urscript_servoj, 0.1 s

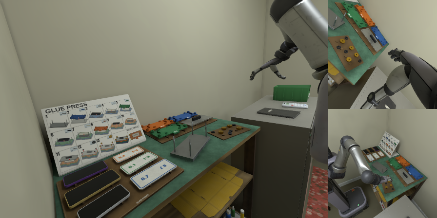R joints 148 -4 -80 111 -107 76 77, 330 -440 276, 0 0 -100, 100 0 0, 81, tips 12 -31 89, 18 110 90, 3 111 91, -11 111 88. Torso joints 696. Base. Camera 114 467 366, 73 -64 -24, -67 -73 -10
servoj([2.5871, -0.0719, -1.4027, 1.9323, -1.8760, 1.3190, 1.3507])
rq_move(0)
set_thumb([0.012, -0.031, 0.089])
set_index([0.018, 0.110, 0.090])
set_middle([0.003, 0.111, 0.091])
set_ring([-0.011, 0.111, 0.088])
set_torso([0.696])
set_base([0.000, 0.000, 0.0000])

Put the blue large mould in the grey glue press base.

servoj([2.5881, -0.0733, -1.4036, 1.9340, -1.8767, 1.3195, 1.3501])
set_thumb([0.013, -0.031, 0.088])
set_middle([0.003, 0.111, 0.090])
set_base([0.042, -0.042, -0.0139])
